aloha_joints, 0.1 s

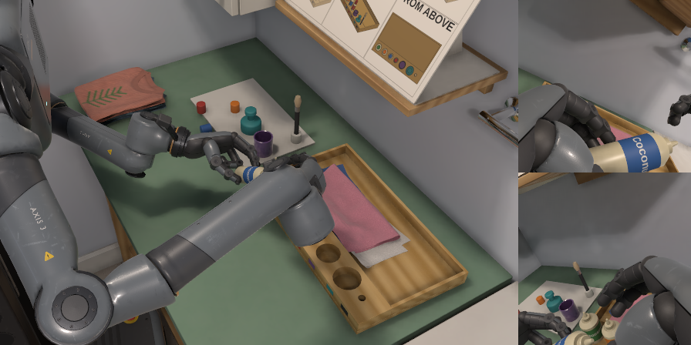R joints 11 55 -14 106 108 -59 5, 505 -170 224, -37 73 -57, 89 45 0, 58, tips 17 10 124, 27 84 125, 6 84 125, -13 41 67. L joints -12 13 -48 102 -61 -24 142, 463 -80 161, 42 -84 -35, -89 -45 0, 29, tips 17 -22 123, 25 -68 124, 6 -68 125, -14 -43 57. Torso joints 743. Camera 261 -930 991, 19 70 -69, 96 -27 -1
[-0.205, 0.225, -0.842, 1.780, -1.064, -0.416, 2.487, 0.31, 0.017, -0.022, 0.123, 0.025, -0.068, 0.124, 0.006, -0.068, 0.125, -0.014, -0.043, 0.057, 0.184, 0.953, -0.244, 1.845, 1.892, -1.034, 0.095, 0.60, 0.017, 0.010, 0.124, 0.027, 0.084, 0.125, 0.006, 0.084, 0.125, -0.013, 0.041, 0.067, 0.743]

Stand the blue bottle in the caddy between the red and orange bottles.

[-0.206, 0.225, -0.842, 1.781, -1.064, -0.416, 2.487, 0.15, 0.019, -0.040, 0.119, 0.024, -0.059, 0.122, 0.006, -0.059, 0.121, -0.013, -0.042, 0.057, 0.176, 0.940, -0.252, 1.845, 1.888, -1.025, 0.086, 0.60, 0.017, 0.009, 0.124, 0.027, 0.084, 0.125, 0.006, 0.084, 0.125, -0.013, 0.041, 0.067, 0.743]
